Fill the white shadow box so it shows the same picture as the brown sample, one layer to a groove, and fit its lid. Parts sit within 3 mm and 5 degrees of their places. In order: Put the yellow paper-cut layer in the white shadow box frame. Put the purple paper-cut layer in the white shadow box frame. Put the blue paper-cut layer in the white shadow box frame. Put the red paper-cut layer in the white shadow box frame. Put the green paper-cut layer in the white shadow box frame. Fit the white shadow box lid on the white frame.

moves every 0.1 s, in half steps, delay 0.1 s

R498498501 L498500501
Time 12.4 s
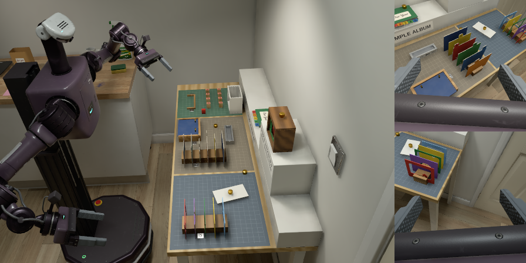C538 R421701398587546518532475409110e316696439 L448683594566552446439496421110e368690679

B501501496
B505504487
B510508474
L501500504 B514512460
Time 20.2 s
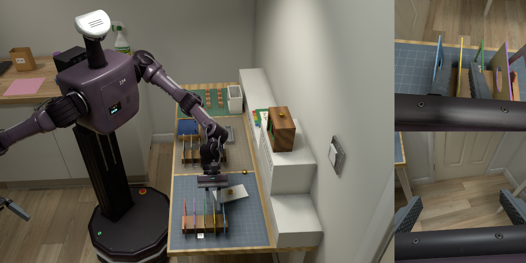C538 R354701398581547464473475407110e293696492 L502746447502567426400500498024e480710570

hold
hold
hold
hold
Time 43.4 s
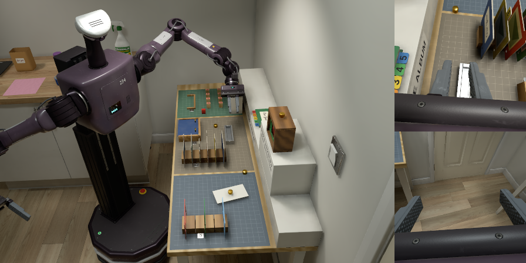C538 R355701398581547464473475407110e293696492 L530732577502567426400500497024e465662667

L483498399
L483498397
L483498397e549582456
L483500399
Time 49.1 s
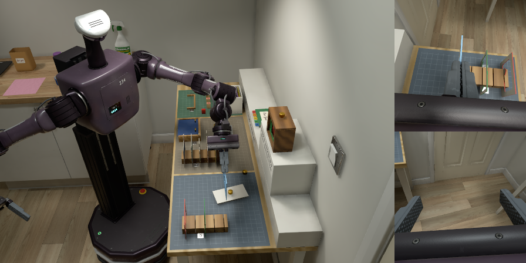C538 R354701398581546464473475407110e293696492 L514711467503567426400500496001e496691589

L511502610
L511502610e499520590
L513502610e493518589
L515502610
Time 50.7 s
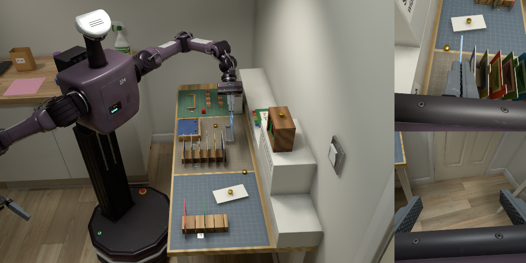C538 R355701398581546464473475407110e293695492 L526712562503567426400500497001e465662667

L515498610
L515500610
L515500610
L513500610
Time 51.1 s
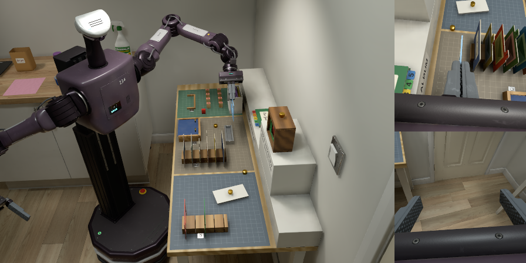C538 R354701398581546464473475407110e293696492 L529711586503567426400500497001e454650670

L513500608
L513500608
L513500608
L511500610
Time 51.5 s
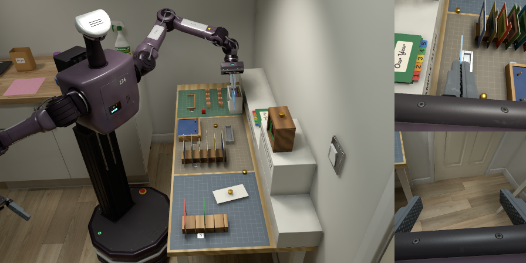C538 R354701398581546464473475407110e293696492 L532711610503567425400500497001e450644669

L511500608
L514500606
L513500608
L512504604
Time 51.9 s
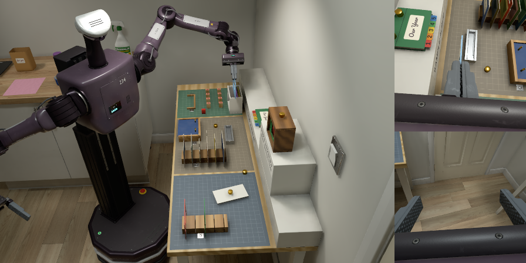C538 R354701398581546464473475407110e293696492 L535711634503567425400500497001e453641667

L510516580
L505530555
L502536527
L500534508
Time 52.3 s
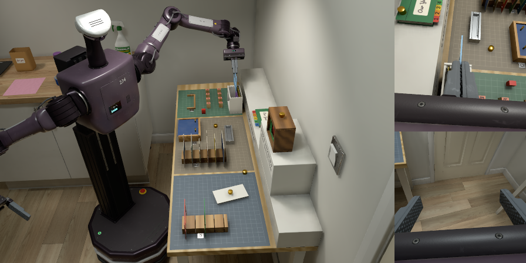C538 R355701398581546464473475407110e293696492 L537716649502567425400500497001e458645666

L498520501
L498506500
hold
hold
hold
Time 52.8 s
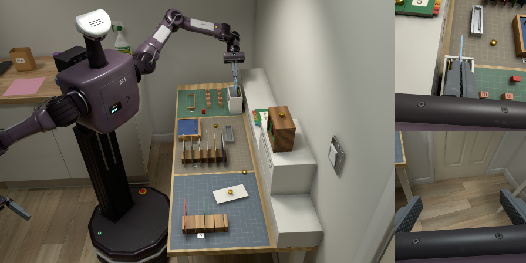C538 R355701398581547464473475407110e293696492 L537720650503567426400500497001e459646666

hold
L496498499
L497498497
hold
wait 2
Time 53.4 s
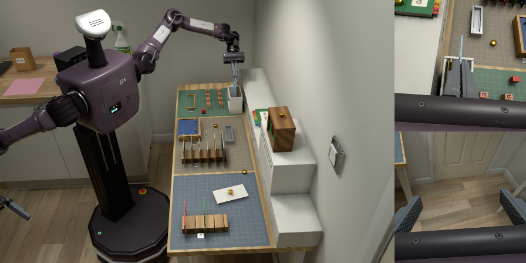C538 R355701398581547464473475407110e293696492 L537720649503567426400500497001e458646666

L498506501
L498514501
L500520500
L500524500
L498536500
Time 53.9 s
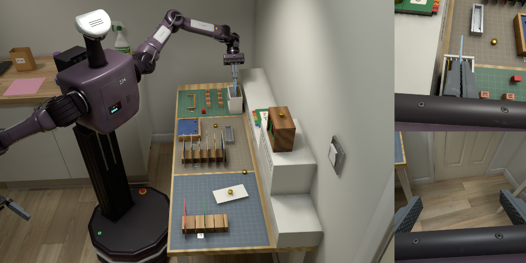C538 R355701398581546464473475407110e293696492 L537723649503567426400500497001e460648666

L498546501
L498558501
L498566501
L498556500
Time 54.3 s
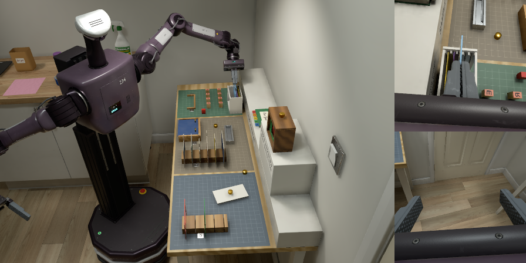C538 R355701398581546464473475407110e293696492 L537735650503567426400500497001e462655667

L500536500
L498520500
L498510500500500500512
hold
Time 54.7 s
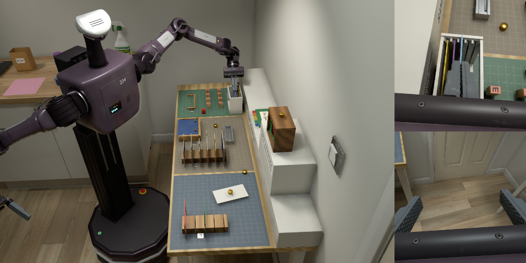C538 R355701398581547464473475407110e293695492 L537742649503567426400500497001e464658667

hold
hold
hold
hold
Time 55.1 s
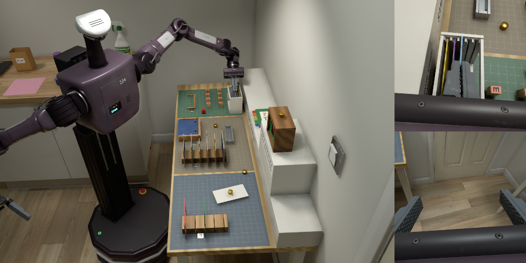C538 R355701398581547464473475407110e293696492 L537743649502567425400500497013e464658667

hold
hold
L498478500
L495456495
L487444468
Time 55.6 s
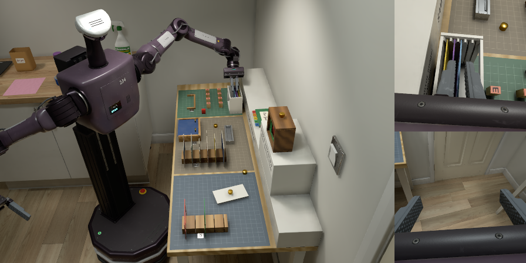C538 R355701398581547464473475407110e293696492 L537740649502567425400500497013e462655667

L478448437500500500511e463464510
L471466415e460478513
L468488402e461492515
L465500397e468498513
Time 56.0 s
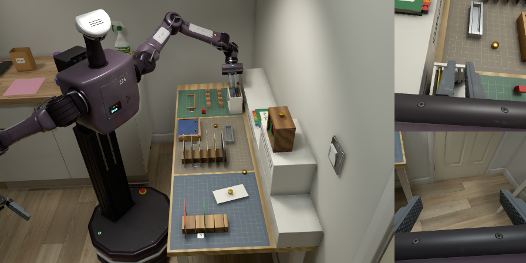C538 R354701398581547464473475407110e293696492 L533731634503567426400500497018e454650670

L465500397e475502510
L467498398e481506510
L467498398e488510507
L467500398
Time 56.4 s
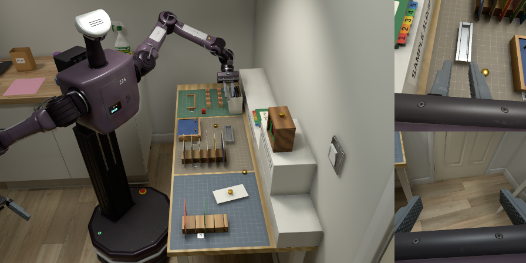C538 R355701398581547464473475407110e293695492 L525731612502567426400500497024e449651672

L467500396500502500500
L467498396
L467498398
L466498399
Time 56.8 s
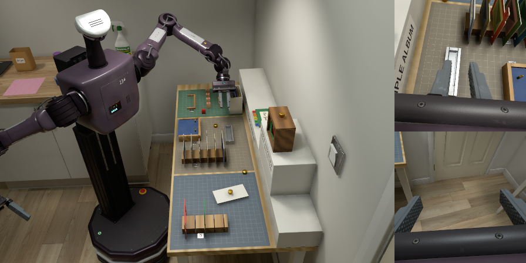C538 R354701398581547464473475407110e293696492 L518731588502567426400500498024e452654672

L466500399
L467500398
L467500398
L467500398
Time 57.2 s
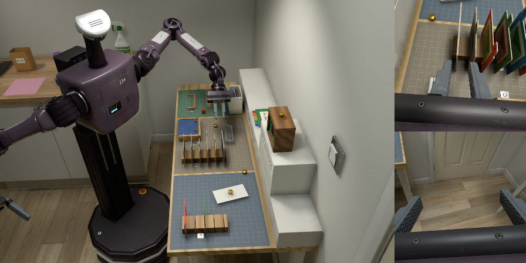C538 R354701398581547464473475407110e293696492 L511732565502567426400500498024e461662669

L467498398
L467498398
L466498399
L466498399e562568439
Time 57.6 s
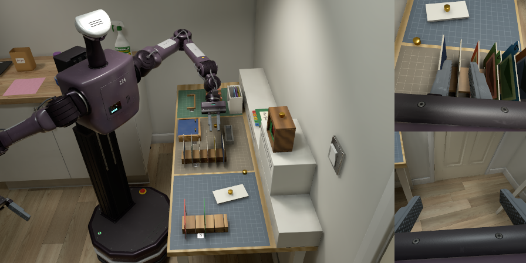C538 R354701398581547464473475407110e293696492 L504732542502567426400500498024e474678661

L466500399
L467500398
L466500399
L466498399
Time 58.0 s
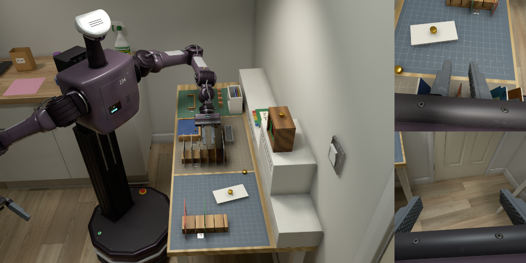C538 R354701398581547464473475407110e293695492 L497732519502567426400500498024e487691642

L466498399
L466498399
L466500399
L468498400
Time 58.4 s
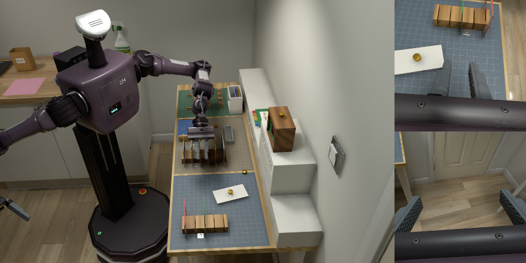C538 R354701398581547464473475407110e293695492 L490732496502567426400500498024e493699618

L468498400
L466498399
L466498401
L466498401
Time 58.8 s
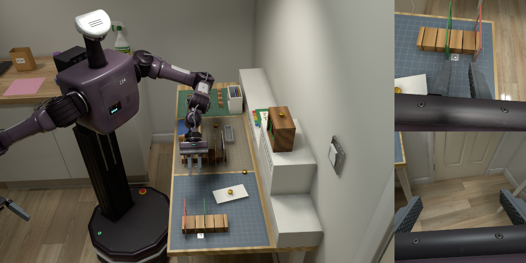C538 R354701398581547464473475407110e293696492 L483732473502567426400500498024e494701595

L468500400
L470502402
L471510413
L482520444
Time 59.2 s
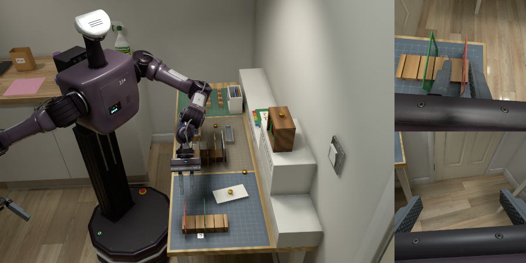C538 R354701398581547464473475407110e293696492 L476733451502567426400500498024e488699574

L493528478
L500520498
hold
hold
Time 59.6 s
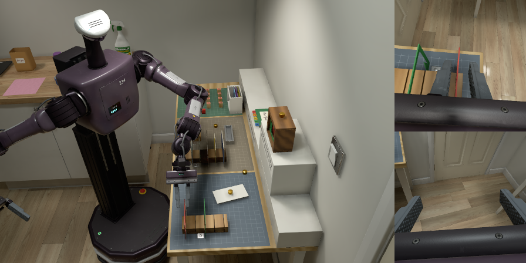C538 R354701398581547464473475407110e293696493 L474738446502567426400500498024e486700572

L500498502
hold
hold
L501498504
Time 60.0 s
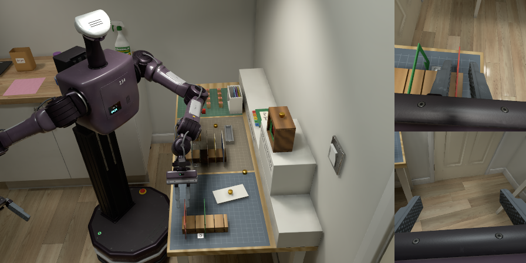C538 R354701398581546464473475407110e293696492 L474738445502567426400500498024e486700571

hold
L501498504
hold
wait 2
L499514504
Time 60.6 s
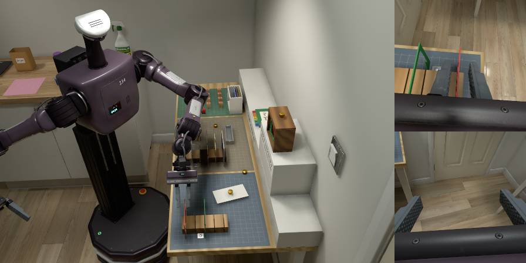C538 R354701398581547464473475407110e293696492 L474738446502567426400500498024e486700572

L501530504
L501534504
L501528502500500500476
L499520504
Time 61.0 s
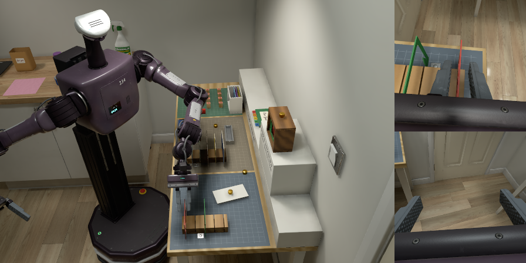C538 R354701398581547464473475407110e293696492 L475745446502567426400500498024e486703573

hold
L500500502
hold
hold
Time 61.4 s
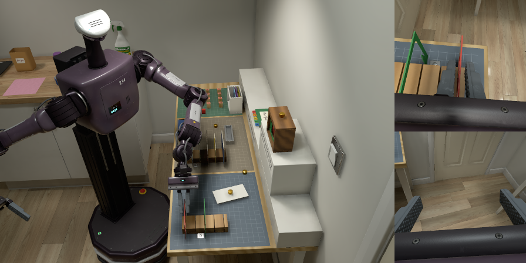C538 R354701398581546464473475407110e293696492 L475746446502567426400500498002e485703573

hold
hold
hold
L499478504
L499458504
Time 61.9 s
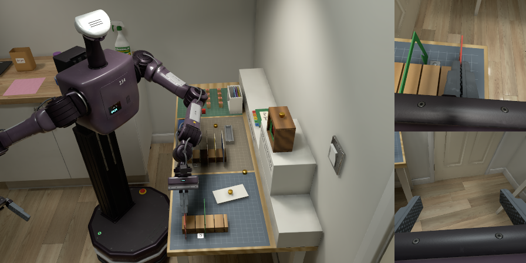C538 R354701398581547464473475407110e293696492 L475745446502567426400500498001e486703573

L500438502
L499426504
L499408504
L500400508
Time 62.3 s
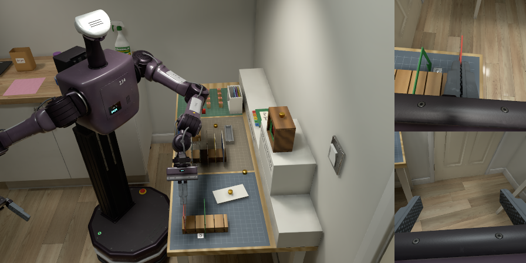C538 R354701398581546464473475407110e293696492 L475729446502567426400500498001e488696571

L508404529
L514420555
L524450580
L528478597
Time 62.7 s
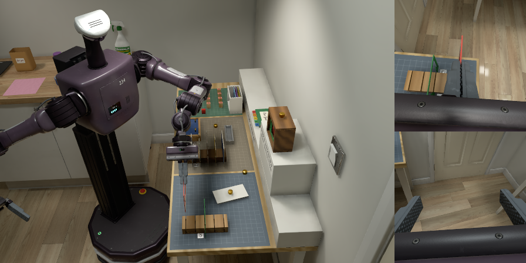C538 R354701398581546464473475407110e293696493 L478712456502567426400500497001e492690577

L530496606500500500500
L530502606
L528502605
L528500605
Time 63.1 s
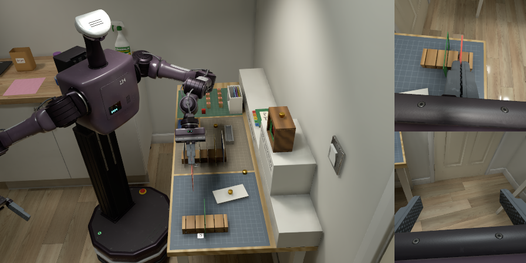C538 R354701398581546464473475407110e293696492 L484711479502567426400500497001e497692598

L530502606
L530502606
L530502606
L528502605
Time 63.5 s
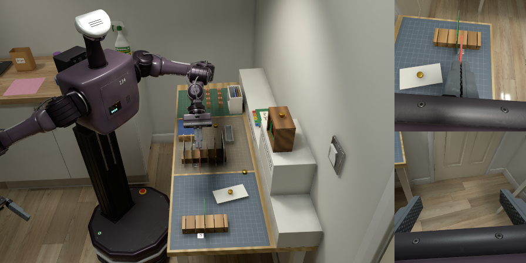C538 R354701398581546464473475407110e293696492 L491711502502567426400500497001e495692621

L528500605
L531500604
L531500604
L529500603
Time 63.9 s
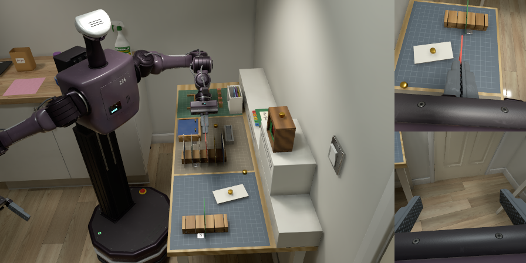C538 R354701398581546464473475407110e293695492 L498711524502567426400500497001e486687646

L529500603
L530500606
L530498606
L530500606
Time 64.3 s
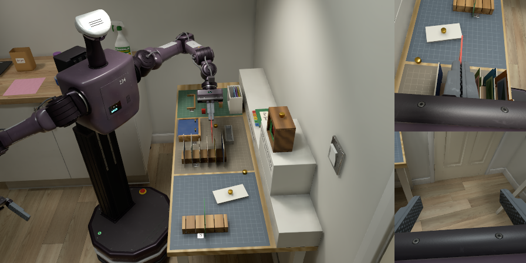C538 R354701398581546464473475407110e293695492 L504711547502567426400500498001e468669666

L531500604
L531500604
L530500606
L530500606
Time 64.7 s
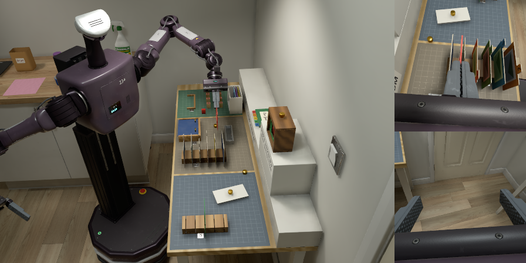C538 R354701398581546464473475407110e293695492 L511711569502567426400500498001e451652672

L531500604
L531500604e464478504
L529500603
L529500603
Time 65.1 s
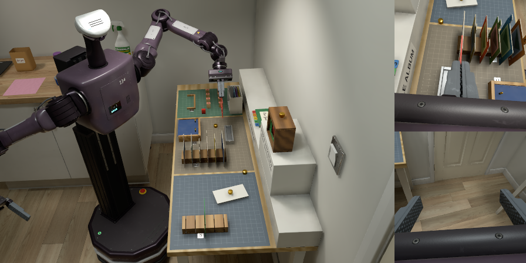C538 R354701398581546464473475407110e293696492 L517711592502567426400500498001e443646672

L529500603
L529500603
L529500602
L531500602
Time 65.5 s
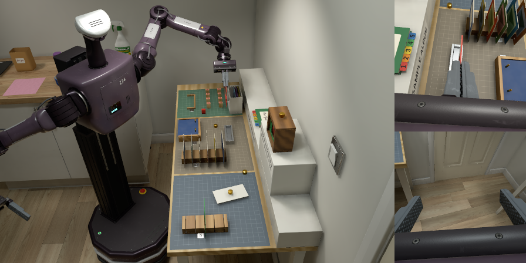C538 R354701398581546464473475407110e293696492 L524711615502567426400500497001e442642671

L531500602
L529500602
L527500601500498500500
L526504597
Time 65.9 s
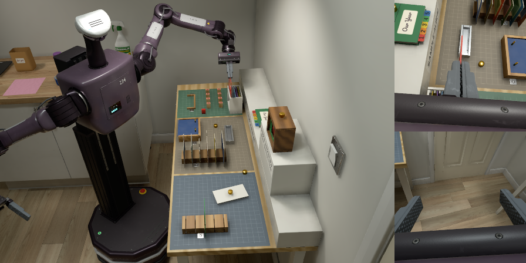C538 R355701398581546464473475407110e293696492 L531711637502567426400500497001e449640667

L521518577
L515530551
L506536526
L500534508
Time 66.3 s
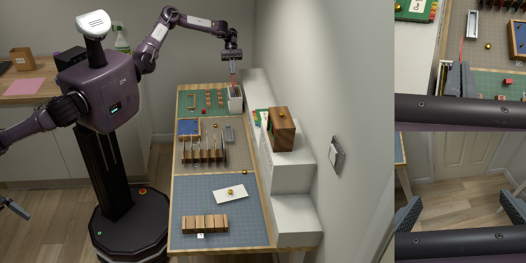C538 R355701398581547464473475407110e293696492 L534717650502567425400500497001e455643666

L498520500
hold
hold
hold
hold
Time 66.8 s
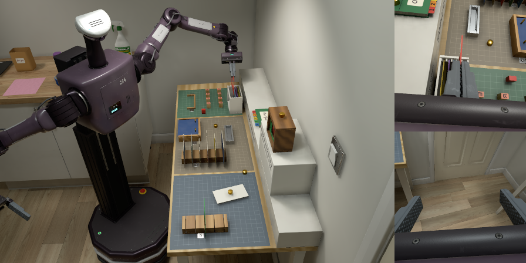C538 R355701398581547464473475407110e293696492 L534720649503567426400500497001e456645667

hold
L498500500
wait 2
L498498500
hold
L498502500
L498510500
L498518500
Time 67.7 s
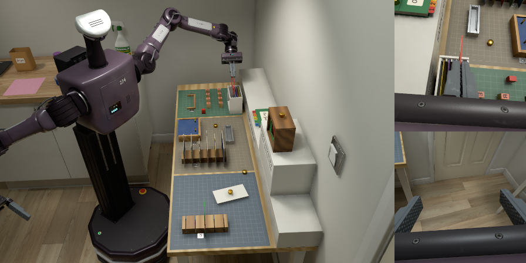C538 R354701398581546464473475407110e293696492 L534721649502567426400500497001e456645667

L498520501
L498528501
L498542500
L500554500
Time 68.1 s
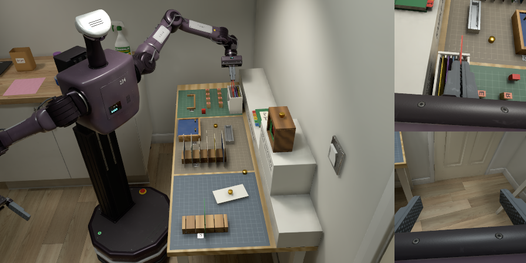C538 R354701398581546464473475407110e293696492 L534728649502567426400500497001e458649667

L500564500
L498560501
L498546501
L498528500
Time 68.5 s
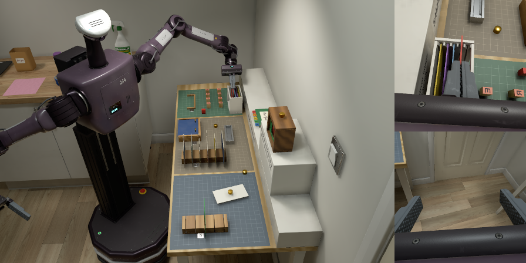C538 R355701398581547464473475407110e293696492 L534740649502567426400500497001e461655668

L498516500
L498506501500500500512
hold
hold
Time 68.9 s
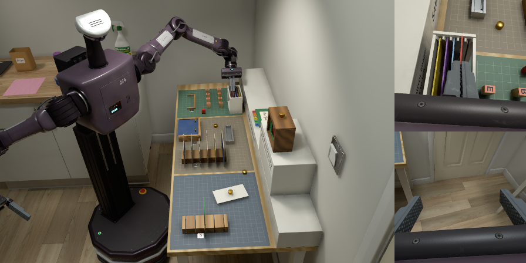C538 R355701398581547464473475407110e293696492 L534743649502567425400500497006e461657668

hold
hold
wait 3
L498478500
L497456493
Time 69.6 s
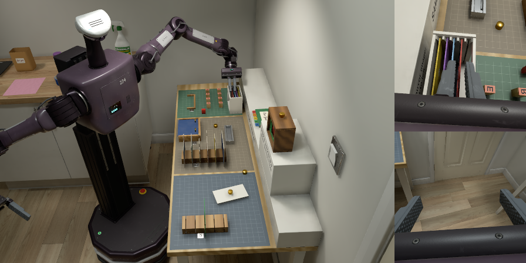C538 R355701398581547464473475407110e293696492 L534742649502567425400500497013e461656668

L493444470
L486446439500500500511e468466507
L481466415e467480511
L478488402e471492511
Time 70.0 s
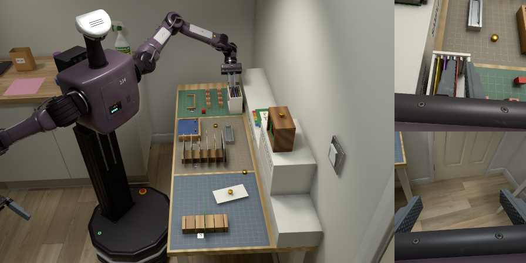C538 R355701398581547464473475407110e293695492 L533731640503567426400500497013e455649669

L477500398e477500509
L477500398e484502506
L477498398e490508506
L477498398e497514505
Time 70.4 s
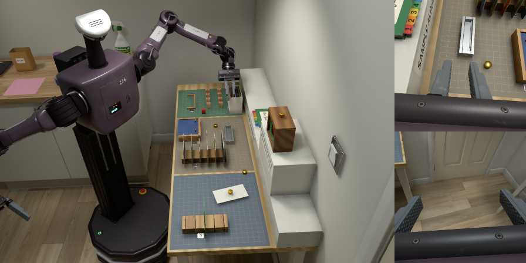C538 R355701398581547464473475407110e293696492 L528731618502567426400500497024e451650671

L477500396e503518505
L477498396
L477498396
L477500398
